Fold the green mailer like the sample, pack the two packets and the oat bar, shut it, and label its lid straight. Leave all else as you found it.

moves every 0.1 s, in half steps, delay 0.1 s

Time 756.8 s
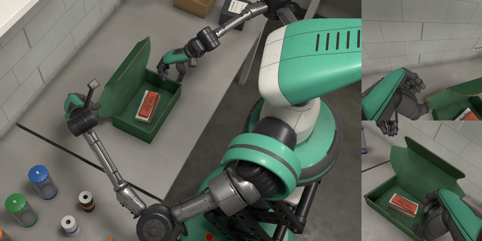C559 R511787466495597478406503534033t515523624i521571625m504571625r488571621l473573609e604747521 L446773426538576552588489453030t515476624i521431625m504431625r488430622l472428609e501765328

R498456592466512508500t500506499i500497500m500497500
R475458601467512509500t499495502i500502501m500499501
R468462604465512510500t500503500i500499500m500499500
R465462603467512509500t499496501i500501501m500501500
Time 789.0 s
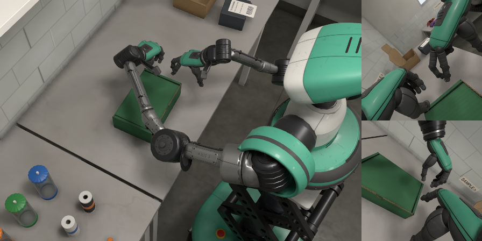C559 R525796474497600501413497549096t515489623i523599626m506604625r490540566l478539560e616794480 L496796485512598517447521418024t515473624i521434625m504434625r488433622l473431609e510762383

R581502585509496518500t500512501m500488500
R582502587509496518500t500510500i500492499m500488500 L499498494500498500500
R579504586509496518500t500511500i500489500m500488500 L478498459498492501500
R578502582509496518500t500510499i500487500m500488500 L456498423496486502500
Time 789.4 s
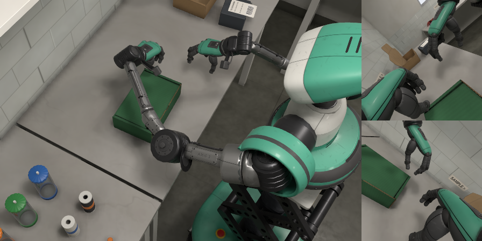C559 R540797490485599506413484546070t515504625i523589625m506588625r490540566l478539560e637797483 L496796484511598517448521417024t515473624i521434625m504434625r488433622l473431609e510762383

R578502582509496518500t500510500i500488500m500488500 L445496400496484502500
R579500582508494516500t500510500i500488500m500488500 L447496399496484502500
R580502583506494517500t500510500i500489500m500489500 L448496401496484502500
R579504586507496519500t500510500i500495500m500495500 L448496405496484502500e491494413
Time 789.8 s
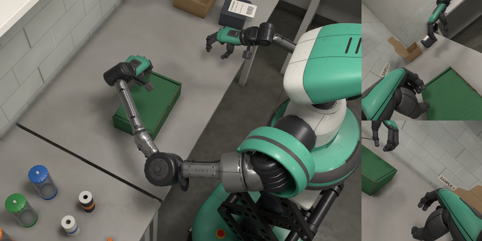C559 R555797507473596511414471541041t515516625i523573625m506572625r490540566l478539560e664792484 L485795465508598516457518411024t515473624i521434625m504434625r488433622l473431609e506764367

R579506586509496518500t500499500i500499500m500499500e592466460 L448496405496484502500e495488416
R579504586509496518500t501509498i500494499m500494498r500500499l501500499 L447496404496482502500
R579502586509496518500t500502500i500498500m500498500r500499500l501500500 L446496402496482500500
R578502587509496518500t500504500r500500501 L451496413496484500500
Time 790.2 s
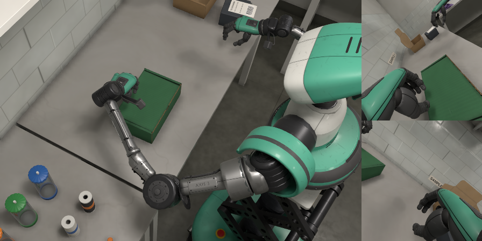C559 R570797524461591515417458537027t515524624i523566625m506566624r490540566l479539559e683785477 L474795446505599515468515407024t515473624i521434625m504434625r488433622l473431609e505763349

R578504587509496518500t501509498i500496499m500497499r500500499l500500499 L469498446
R578504589507496519500t500501500i500501500m500501500r500501500l500501500e525488479
R580504588507496519500l500500501e501516475
R579504586509496518500r500500501l500500501 L501500502
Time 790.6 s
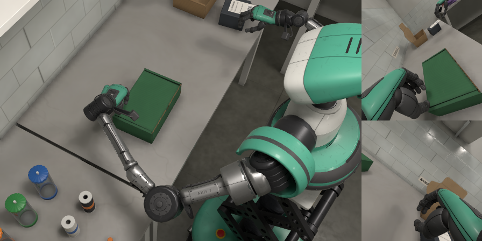C559 R586798542449584518422446532022t516529623i523565625m506566624r490540566l479539559e692778473 L469794436504599514473514405024t515473624i521434625m504434625r488433622l473431609e506762341

R577502585509496518500
R577502585509496518500
R577502585509494518500
R575508582510494520500
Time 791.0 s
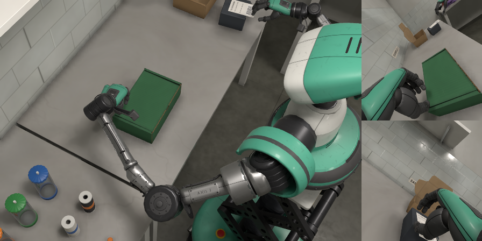C559 R601798559438576521429435527026t515526624i523567625m506567625r490540566l479539560e687786470 L469794436504599513473514405024t515473624i521434625m504434625r488433622l473431609e506762341

R562520574510496522500e455514535
R542536560510498524500
R504554540509500522500
R473562522508500521500
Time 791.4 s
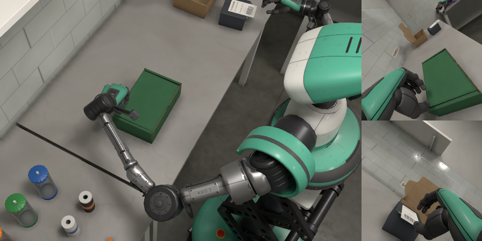C559 R611803572426564523440423520026t515526624i523567625m506567625r490540566l479539560e677790477 L469794436504599513473514405024t515473624i521434625m504434625r488433622l473431609e506762341

R469544509
hold
hold
R502500499500502500500
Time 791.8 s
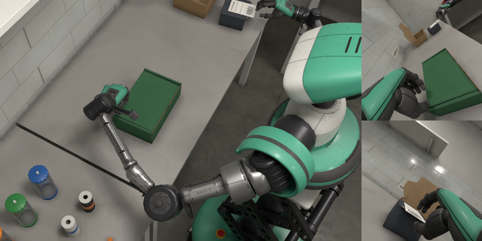C559 R607810574422558525445418518026t515526624i523567625m506567625r490540566l479539560e668793480 L469794436504599513473514405024t515473624i521434625m504434625r488433622l473431609e506762341

hold
R500500500500500500500
R491500504t500505500i500496500m500496500
R477504511
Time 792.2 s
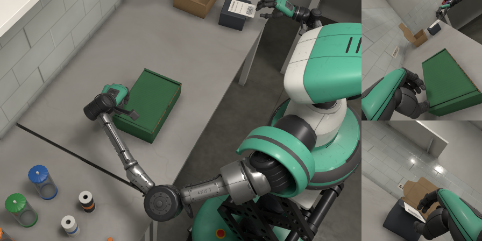C559 R607810574422557525445418518026t515526624i523567625m506567625r490540566l479539560e668793479 L469794436504599513473514405024t515473624i521434625m504434625r488433622l473431609e506762341

R465506515i500496500m500496500
R461504516i500499500m500499500r500500499
R470502512t500506498i500497499m500497499r500500498l500500498
Rt500501500i501500500m500499500r499500500l500500499
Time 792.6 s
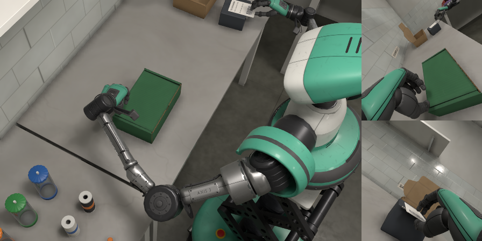C559 R600811577422557525445418518017t515531624i523563625m506563625r490540566l479539560e664793482 L469794436504599513473514405024t515473624i521434625m504434625r488433622l473431609e506762341

R498500501t500504499i500498499m500498499r500500499
Rt501508498i499496499m500496499r500500497l501501498
Rt500502501i500497501m500496501r500500501l500500501
hold
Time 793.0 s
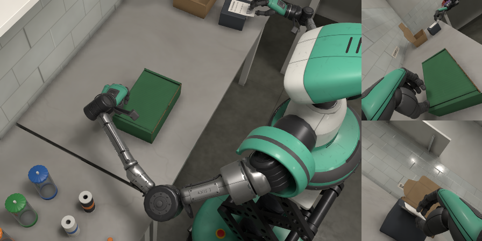C559 R599811578422558525445418518006t516538622i523559624m506559624r490540564l479540558e663793483 L469794436504599513473514405024t515473624i521434625m504434625r488433622l473431609e506762341

Rt499499502i501498501m500497501r500500502
Rt500503500i500494500m500495500
Rt500505500i500494500m500495500
Rt500505500i500494500m500495500
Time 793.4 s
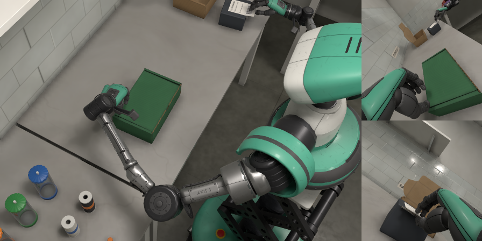C559 R599811578422558525445418518002t515538624i524556626m506555626r490540566l478539560e663793483 L469794436504599513473514405024t515473624i521434625m504434625r488433622l473431609e506762341

Rt500501499i500498499m500499499
Rt501506497i499496498m500496497r500500499l501500499
R498488501t501512495i498494497m499494496r500500497l501500497
R496464502t501514495i498493497m499493496
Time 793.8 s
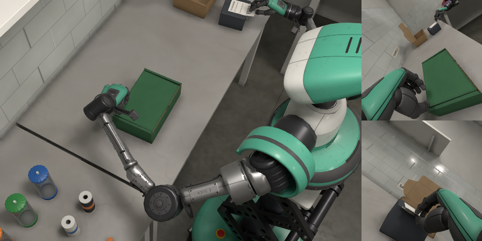C559 R599811578422557525445418518000t515540624i524554626m507554625r490540565l479539559e663793483 L469794436504599513473514405024t515473624i521434625m504434625r488433622l473431609e506762341

R495444503t501512496r500500497l501500497e519490502
R492438502r500500497l501501497e520488504
R496440500r500500497e520488504
R502440499r500500497l500500498e519490502
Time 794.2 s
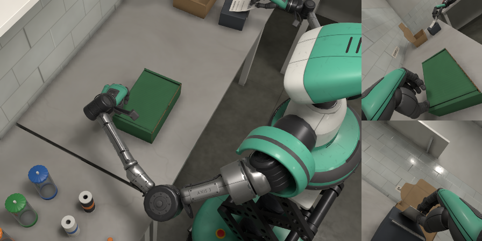C559 R598800578422558525445418518000t515542623i524553625m506553625r490540561l479540555e665791484 L469794436504599513473514405024t515473624i521434625m504434625r488433622l473431609e506762341

R512442497r500500497l500500498e524488499
R517444494
R524448490
R529448491r500501498l500501499
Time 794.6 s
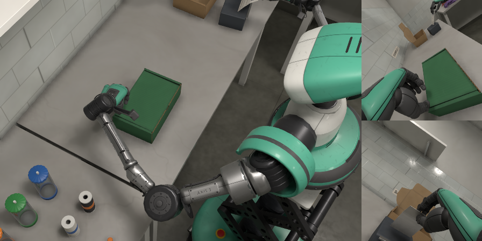C559 R600789578422558526445418518000t515542623i524553625m506553625r490540558l479540553e670789484 L469794436504599513473514405024t515473624i521434625m504434625r488433622l473431609e506762341

R525462492
hold
R504496498r499501499l500501499
hold
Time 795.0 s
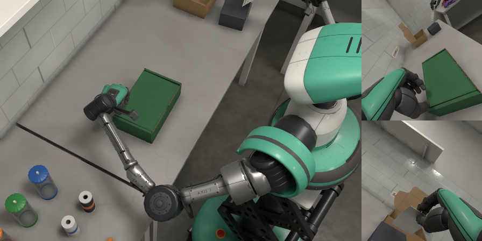C559 R604783576422558525445418518000t515542623i524553625m506553625r490541557l479541552e674787483 L469794436504599513473514405024t515473624i521434625m504434625r488433622l473431609e506762341

hold
Rt501510496r500502499
R500500500e514490502
Re524480504
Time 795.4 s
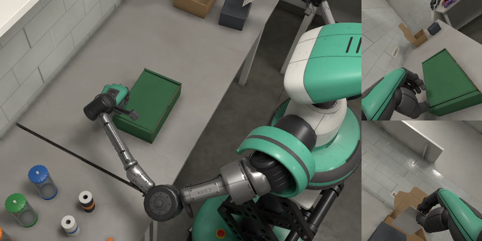C559 R604783576422557525445418518000t515542623i524553625m506553625r490542556l478542551e674788483 L469794436504599513473514405024t515473624i521434625m504434625r488433622l473431609e506762341

R494500492e529482499
R469498464501502502500e523502478
R441500433e517520456
R425498414502502504500e512526447
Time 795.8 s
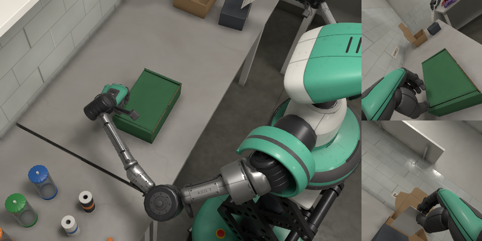C559 R600783572422557526446418518000t515542623i524553625m506553625r490543556l478542551e678785482 L469794436504599513473514405024t515473624i521434625m504434625r488433622l473431609e506762341

R422498413502502504500e510524451
R424500412500502504500e508520456
R425500414500502504500e508516461
R425498414502502504500e507510468
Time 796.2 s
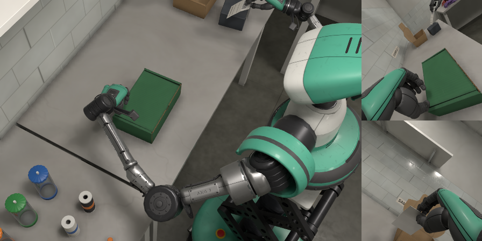C559 R585783555421555528448417518000t515542623i524553625m506553625r490543556l478542551e681790472 L469794436504599513473514405024t515473624i521434625m504434625r488433622l473431609e506762341

R425498414502502504500e507504477
R425498414502502504500e509498487
R425500414502502504500e512490501
R423500415502502504500e518474527 L500500500
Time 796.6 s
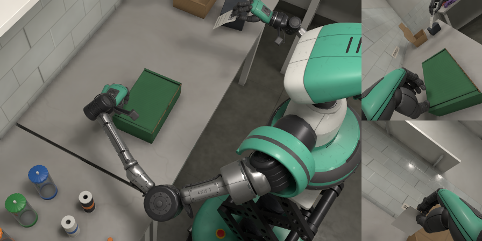C559 R570783538421553530450415518000t515542623i524553625m506553625r490543556l478542551e683791467 L469794436504599513473514405024t515473624i521434625m504434625r488433622l473431609e506762341

R423498415500502504500e525438570
R423498415500502504500e516410608
R425498414502502504500e489424605
R427500418502504504500e459468575
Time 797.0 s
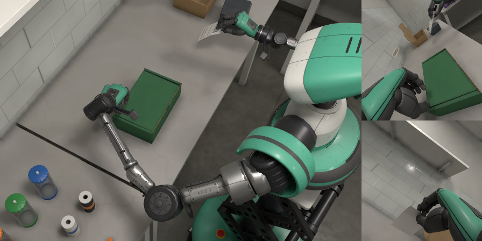C559 R554782521420551531453414518000t515542623i524553625m506553625r490543556l478542551e687779479 L469794436504599513473514405024t515473624i521434625m504434625r488433622l473431609e506762341

R427500418e440516540
R426500416501502502500e430548516
R424500412501502502500
R424500412502502504500
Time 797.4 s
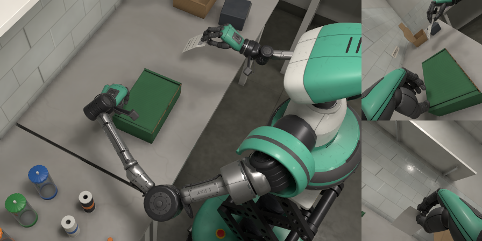C559 R539782504420549534455413519000t515542623i524553625m506553625r490543556l478542551e676779490 L469794436504599513473514405024t515473624i521434625m504434625r488433622l473431609e506762341

R424498412502502504500
R425500414502502504500
R425498414
R424498412502500504500e409552446
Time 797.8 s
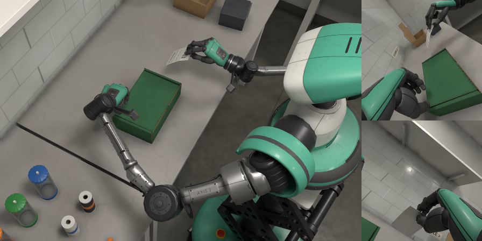C559 R524782487419546536457411518000t515542623i524553625m506553625r490543556l478542551e659793485 L469794436504599513473514405024t515473624i521434625m504434625r488433622l473431609e505762341

R424498412502502504500
R427498413500502504500
R425498414500502504500
R426500416
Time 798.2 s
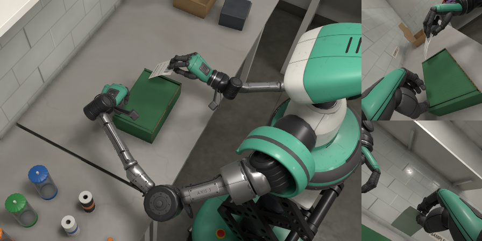C559 R509782470419544538460410519000t515542623i524553625m506553625r490543556l478542551e640802474 L469794436504599513473514405024t515473624i521434625m504434625r488433622l473431609e506762341

R430506420503502505500
R448526438506502513500t501509497i498493497
R467550458508502516500
R482554482506500513500
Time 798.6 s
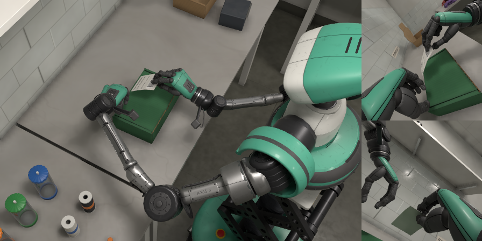C559 R496785456417538540465408517000t515542623i523552625m506553625r490543556l478542551e625805463 L469794436504599513473514405024t515473624i521434625m504434625r488433622l473431609e506762341

R491544495
R495538504
R499540503 L502502504496500502500
R506538499498500496500 L504510513487500504500
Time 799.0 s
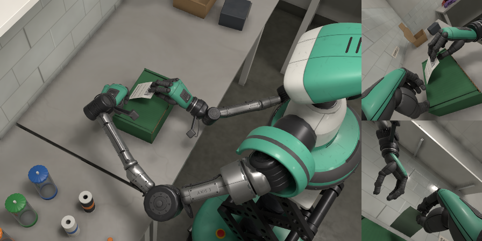C559 R494794455415534541469406515000t515542623i523552625m506553625r490543556l478542551e623804461 L469794436504599513473514405024t515473624i521434625m504434625r488433622l473431609e506762341

R513536494497500493500 L510520526475500508500
R515534495494500487500 L512524534467500509500
R512530497492500484500e515504495 L511522532469500509500
R508518498 L507512519480498505500
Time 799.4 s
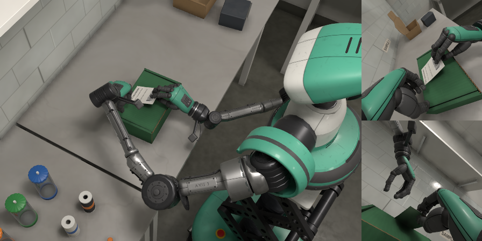C559 R497801454418540540464408517000t515542623i523552625m506553625r490543556l478542551e625805460 L471798441499600496472496404024t515473624i521434625m504434625r488433622l473431609e504761348

R503506496 L503504505
L502500499499500503500
hold
hold
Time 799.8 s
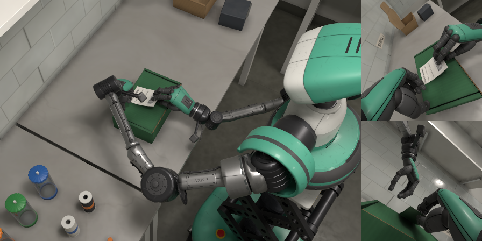C559 R497803453419544539461410519000t515542623i523552625m506553625r490543556l478542551e626805460 L471799442497599490473489404024t515473624i521434625m504434625r488433622l473431609e503760353

L510504524
L528512562
L540532583
L542552577
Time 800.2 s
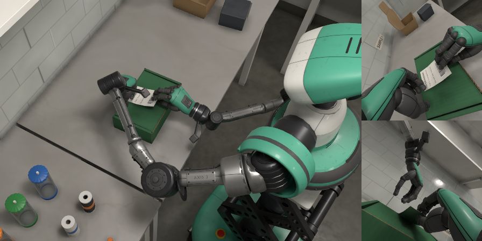C559 R497803453419543539461410519000t515542623i523552625m506553625r490543556l478542551e626805460 L475802452497599490473489404024t515473624i521434625m504434625r488433622l473431609e504761360

L529556550e510516535
Ri499494498m500494498 L513540523e505508515
R500498500t501504499i499497499m500497499 L502518504
R500496500t500500499i499500500m500501500 L501510497
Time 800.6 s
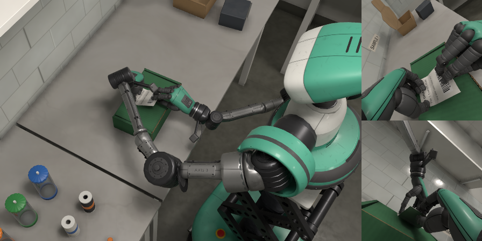C559 R497803453419543539461410519000t515541623i524552625m506553625r490543556l478542551e626805460 L479810458497599490473489404023t515473624i521435625m504434625r488433622l473431609e505763365

R500494500501500502500t500499500i500501500 L501508497499500498500
R498494501502500504500t500499500i500502500m500502500 Li500498501
Rt500499500i500503500m500503500 Lm500499501
R500496500502500504500t500497500i500504500m500504500 L500506496
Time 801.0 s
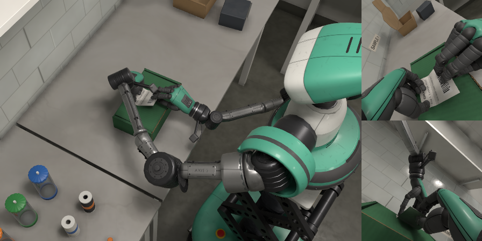C559 R497802454418542540462409518000t515539624i523554625m506554625r490543556l478542551e626805460 L479810459498600491473490404022t515473624i521436625m504435625r488433622l473431609e505763365

R514498493503500507500t500489500i501510500m500510500r500499502l500500502 Li500496501m500498501
R536504483506500513500t500488500r500498506l500499504
R554506474506498513500t500491499i500507500r500498504l501498506
R560502469t500496499r500497504l500499503 Lm500498501
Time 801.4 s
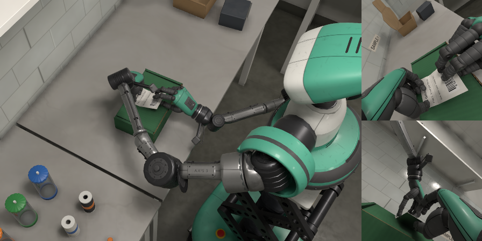C559 R501803452416536541467407516023t515525625i524563625m506564625r490541560l478541554e628805461 L479810458498600491473490404023t515473624i521436625m504434625r488433622l473431609e505763365

R562496468r500498504l500500502 Li499495501
R560490469t500502499l500500502
R556484473t500502500e544504499 Lm500501500
R550478476t500503500r500501502e538502501 Li500495501
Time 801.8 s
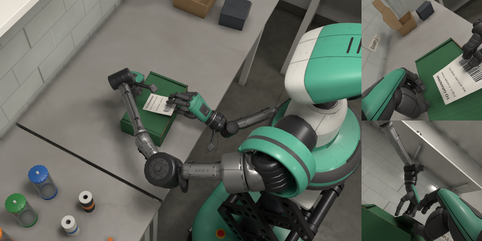C559 R513801446415534540469406514026t515524623i523565625m506565625r490539564l478540558e637807461 L480810458498600491473490404024t515473624i521435625m504433626r488433622l473431609e505763365

R549474477t500503501l500500501e538500500 L505508496
R549472477t500500501i500503501m500504501e538498495 L517508489
R538478482t500492500i500509500m500510500l501499501e528498498 L530508483i500494502
Rt500484499i500514500m500514500 L535508481i501495502
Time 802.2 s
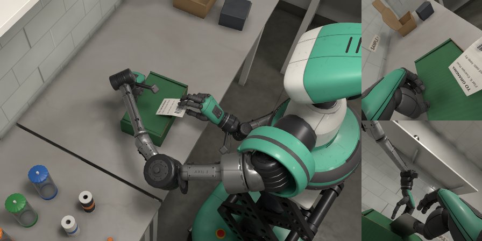C559 R523796441415534540469406515027t515525624i523567626m506567625r490540565l478540559e645807461 L481810458497600491473490404024t515473624i520434625m504434626r488433622l473431609e505764363

Rt500477499i500517500m500517500 L528508484
R498500501t500474498i500518500m500517500 L515510490m500501499
Rt501475497i500515500m500515500
Rt501483497 Li501497500
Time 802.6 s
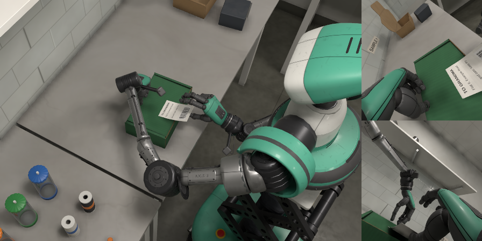C559 R524795440415534540469406514075t515498623i523588626m506588625r490540566l479539559e647807461 L485809456497600491473491404024t515473624i520433626m504434625r488433622l473431609e505765359

Rt502491498
Rt502498500 Li501497500
Rt501502501
Rt500505502
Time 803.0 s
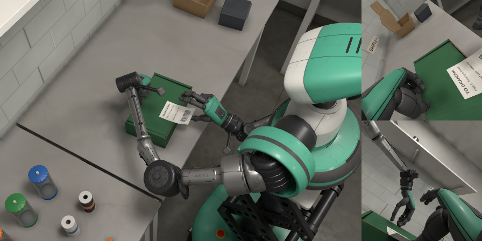C559 R524795441415534541469406514093t516486621i523594625m506594625r490540566l479539559e647807461 L485810456498600491473491404024t515473624i521433625m504434625r488433622l473431609e505765359

Rt499507502 Li501498501
R498496501t499508502
R493480503t500507501
R487462506t500506501
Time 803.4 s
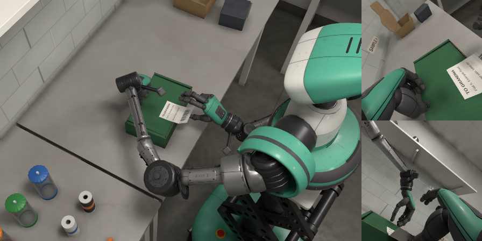C559 R524795440415534540469406514085t515494624i523594625m506594625r490540566l479539559e647807461 L486810456498600491473491404024t515473624i521433625m504434625r488433622l473431609e505765359

R482452509t500505501 Li501498501
R480452510 Li500499501
R474456510t499502500
R470460512
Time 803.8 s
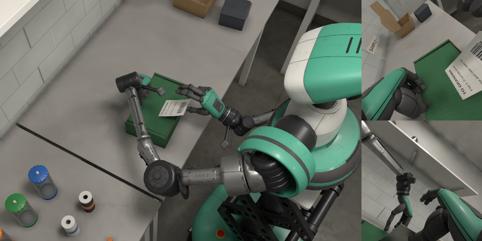C559 R520786442415534540469406514079t516500625i523594625m506594625r490540566l479539559e644807459 L486810456498600491473491404024t515473624i521433626m504434625r488433622l473431609e505765359

R467464514t499500500
R468468516
R478480510t500499500 Li500499500
Rt500499500
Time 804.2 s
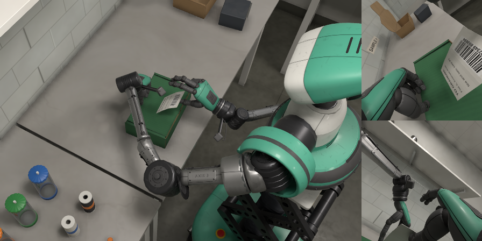C559 R514779445415534541469406514079t515500625i523594625m506594625r490540566l479539559e638807458 L486810456498600491473491404024t515473624i521433626m504434625r488433622l473431609e505765359

hold
Rt500499500
Rt500499500
hold
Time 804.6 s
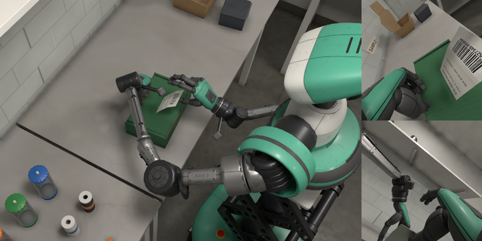C559 R514779445415534541469406514080t515499625i523594625m506594625r490540566l479539559e637807458 L486810456498600491473491404024t515473624i521433625m504434625r488433622l473431609e505765359

hold
hold
hold
Rt501500499
